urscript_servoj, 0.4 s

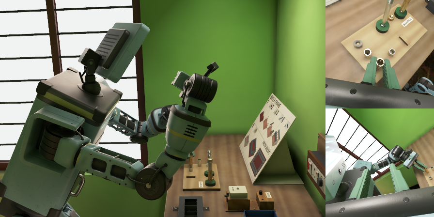R joints 96 14 -5 91 -65 99 11, 468 -113 414, -26 95 -14, 82 14 -56, 40. L joints 60 43 -27 128 -116 83 1, 479 158 62, 38 -53 -76, -81 -59 1, 14. Torso joints 387. Base. Camera 500 -1390 662, -8 97 -25, 100 7 -4
servoj([1.6753, 0.2476, -0.0847, 1.5892, -1.1308, 1.7203, 0.1928]) # right
rq_move(161) # right
servoj([1.0496, 0.7434, -0.4788, 2.2292, -2.0276, 1.4400, 0.0169]) # left
rq_move(221) # left
set_torso([0.387])
set_base([0.000, 0.000, 0.0000])

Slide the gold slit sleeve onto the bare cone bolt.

servoj([1.6523, 0.2501, -0.0943, 1.6236, -1.1694, 1.6485, 0.2749]) # right
servoj([1.0628, 0.7446, -0.4096, 2.2399, -1.9388, 1.4284, 0.0491]) # left
rq_move(255) # left
